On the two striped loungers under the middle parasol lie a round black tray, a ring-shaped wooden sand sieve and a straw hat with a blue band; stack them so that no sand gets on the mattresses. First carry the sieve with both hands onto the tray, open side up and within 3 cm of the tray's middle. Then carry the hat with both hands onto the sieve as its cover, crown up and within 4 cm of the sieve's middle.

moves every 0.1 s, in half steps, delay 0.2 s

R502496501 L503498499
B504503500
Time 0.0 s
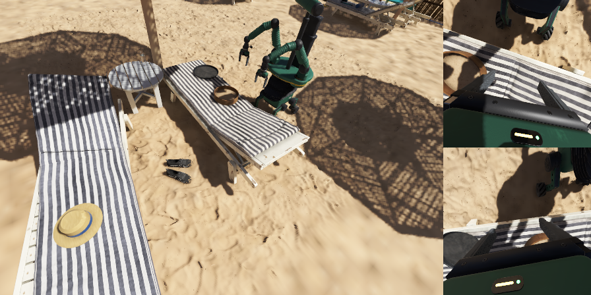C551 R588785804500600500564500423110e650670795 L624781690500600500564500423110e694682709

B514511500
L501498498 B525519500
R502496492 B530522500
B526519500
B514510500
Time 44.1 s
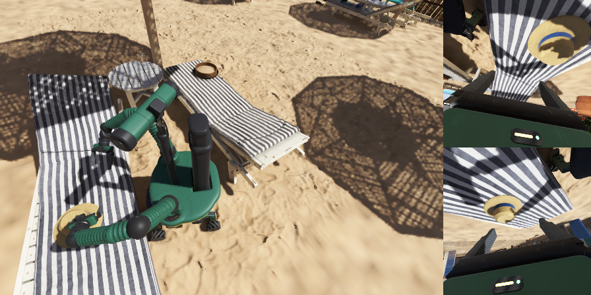C551 R320782416486567427598500481110e399700468 L333782343464567565413501451110e431710305

hold
hold
hold
R489512487 L489512487
R475530475500500500497 L475528470500500500497
R460548460 L462548457
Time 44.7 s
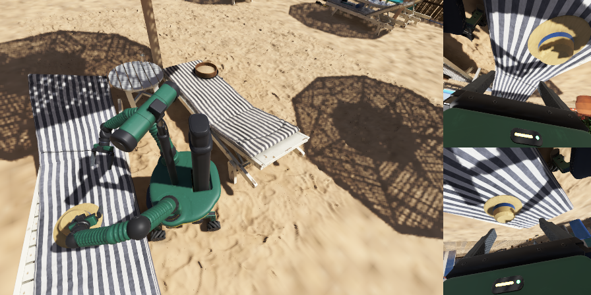C551 R320782416486568428598500481110e398701468 L333783342464566566413501451110e430711304

R451558453500500500495 L454558450
R449564447 L449564447499498502500
R449568447499500502497 L447566446497496501495
R449570447 L451568448
R451572448499500502500 L451570453
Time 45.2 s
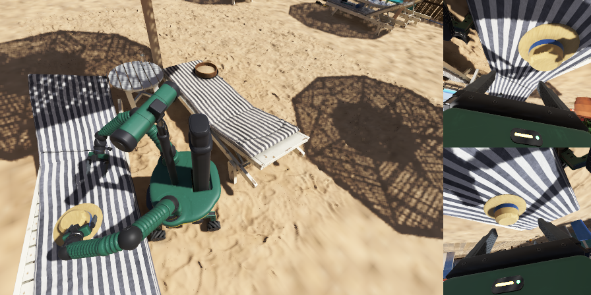C551 R309797404487568427598499482102e380712471 L322797330464566566413501451102e418726295

R453572449 L452572458499498502500
R454574450501500503500 L453572461
R457576449 L456574464
R461578451499500502497 L458576473497496501497
R466578454500500500497 L462578482
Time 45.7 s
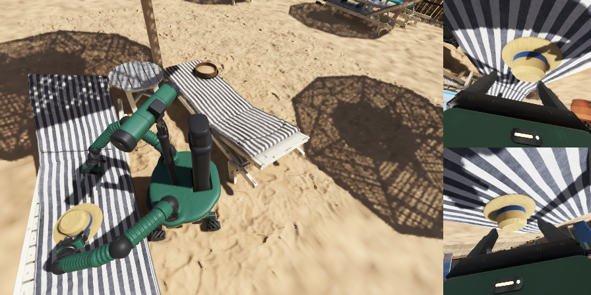C551 R296817390488567427599500483102e363730465 L309817319464566565413501451102e404746291

R470576459 L466574488
R477570462 L471570495
R485562469 L476560503
R490552476 L485550508
R492540485 L491538509
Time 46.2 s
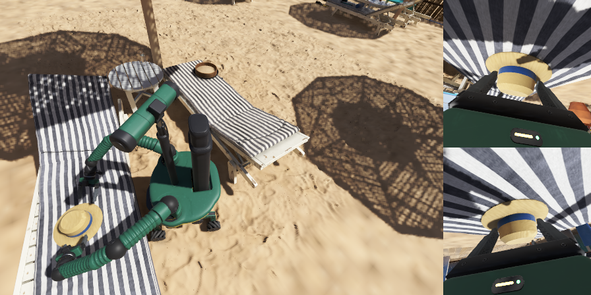C551 R288837378489567427599499484099e353748457 L300838315463567564414501450099e394764295

R498522492499500502500 L493520508
hold
L500496500
hold
hold
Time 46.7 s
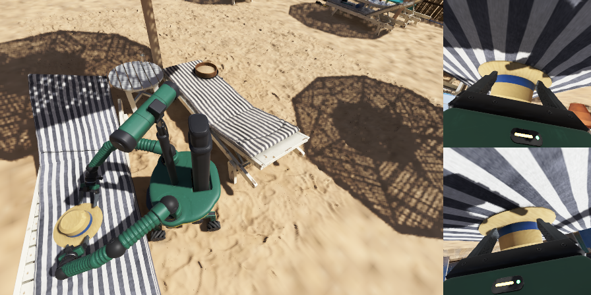C551 R287845375488567427599500484099e351754456 L298845316463567564414500449099e392768296

R497506480 L491504520
R495514459 L481512540
R493518446 L473516549
R492512448 L471512548
R494506453 L477506542
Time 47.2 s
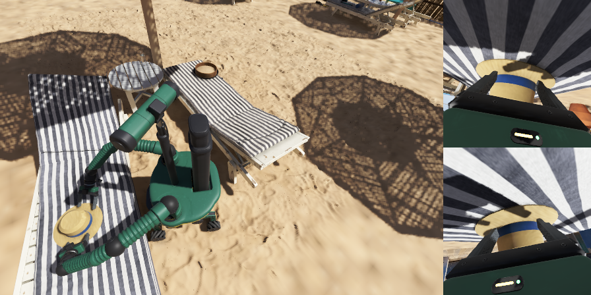C551 R286848368488567426599500484099e350758450 L294848322463567564414500449099e389770299

R496502466 L485502533
R499500481 L492498519
hold
hold
hold
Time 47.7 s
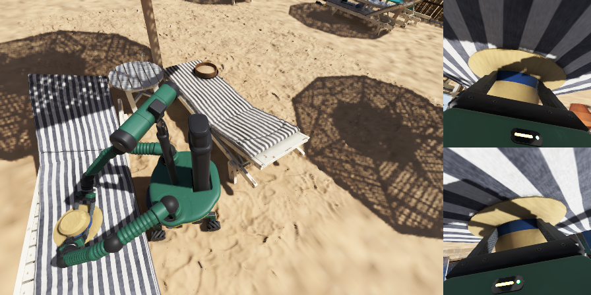C551 R284849361487567427598500483099e350761444 L290849329462567563414500449099e386771302

R506496489 L498498512
R508494486 L498496517
R509482487 L499484518
R511466488 L502468517
R513446493 L504446518
